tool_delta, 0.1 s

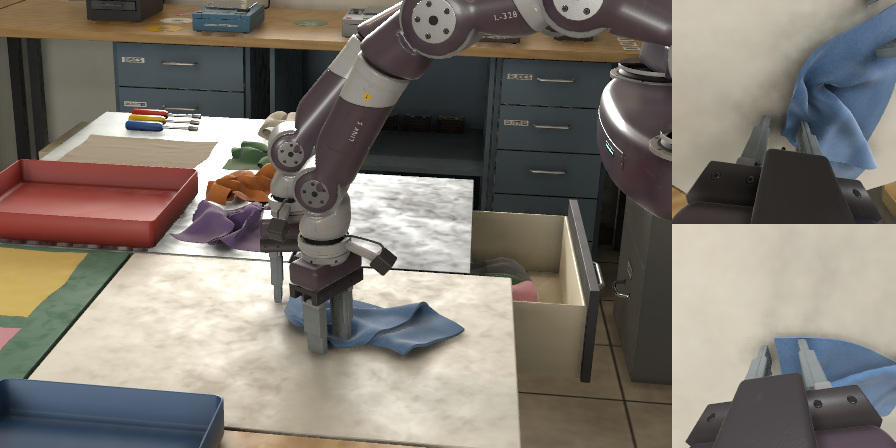R -50 641 1451, 3 100 0, 100 -3 -1, 40. L 2 640 1302, 6 100 7, 65 -9 75, 39. Base. Camera 1456, 1 34 94, 100 -2 0

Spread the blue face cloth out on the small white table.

R500501503501501500494 L500500502499500500499
